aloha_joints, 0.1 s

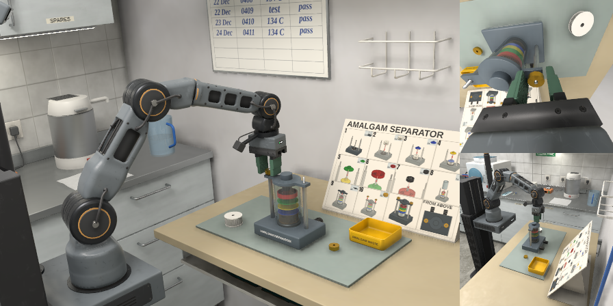R joints 15 29 79 0 71 -20, 560 -132 198, 1 -1 -100, -9 100 -1, 35. Torso joints 536. Base. Camera -456 -1121 690, 63 72 -29, 73 -68 -9
[0.255, 0.510, 1.377, -0.006, 1.246, -0.342, 0.37, 0.536, 0.000, 0.000, 0.000]

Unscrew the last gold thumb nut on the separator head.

[0.258, 0.509, 1.377, 0.000, 1.247, 0.185, 0.37, 0.536, 0.000, 0.000, 0.000]
